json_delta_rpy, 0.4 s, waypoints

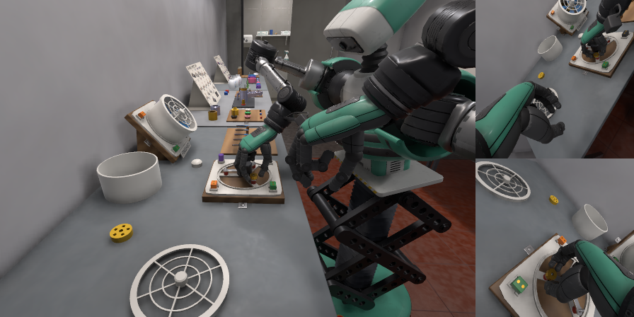R 420 79 907, 0 1 -100, 99 14 0, 26, tips 15 26 124, 24 67 125, 6 67 125, -10 40 66, -21 39 61. L 365 357 1048, 0 -1 -100, -82 58 0, 24, tips 15 -27 124, 24 -67 125, 6 -66 125, -10 -41 66, -21 -39 60. Camera 523 656 1237, -9 -90 -43, -99 11 -1

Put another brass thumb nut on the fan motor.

{"right": {"position": {"x": -2.8, "y": -11.8, "z": 58.1}, "rotation": {"roll": 0.2, "pitch": 0.1, "yaw": 0.0}, "grip": 0.29, "thumb": {"thumb_x": 0.2, "thumb_y": -0.1, "thumb_z": 0.0}, "index": {"index_x": 0.0, "index_y": 0.4, "index_z": 0.0}, "middle": {"middle_x": -0.3, "middle_y": 1.4, "middle_z": 0.1}, "ring": {"ring_x": 0.0, "ring_y": 0.1, "ring_z": -0.4}, "little": {"little_x": -0.1, "little_y": 0.1, "little_z": -1.8}}, "left": {"position": {"x": 0.3, "y": 0.0, "z": -0.1}, "rotation": {"roll": -0.1, "pitch": 0.0, "yaw": 0.7}, "grip": 0.26, "thumb": {"thumb_x": 0.2, "thumb_y": 0.6, "thumb_z": 0.0}, "middle": {"middle_x": 0.0, "middle_y": -0.4, "middle_z": 0.0}, "little": {"little_x": 0.0, "little_y": -0.3, "little_z": -0.3}}}
